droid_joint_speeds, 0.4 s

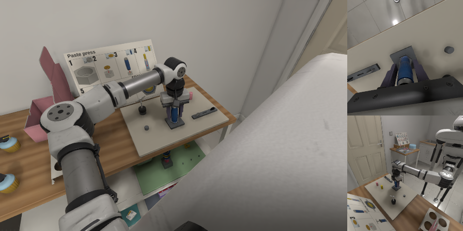R joints 4 96 88 90 84 92 113, 603 -423 924, 0 0 -100, 46 89 0, 42. Torso joints 613. Camera 230 -57 1410, 53 -51 -68, -69 -72 0

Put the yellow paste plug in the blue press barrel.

[0.02, 0.20, -0.13, -0.09, -0.20, 0.15, -0.69, 0.64, 0.000]
